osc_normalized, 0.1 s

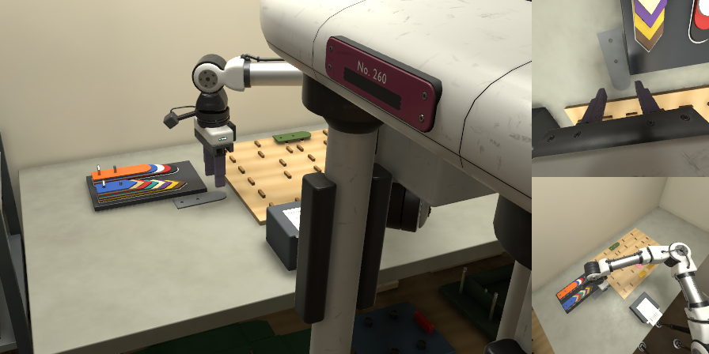R 728 94 52, -1 0 -100, 100 3 -1, 50. Base. Camera -343 438 620, 82 -35 -45, -39 -92 1

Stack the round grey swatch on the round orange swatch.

[0.002, -0.004, -0.048, 0.000, 0.000, 0.000, 0.09, 0.000, 0.000, 0.000]
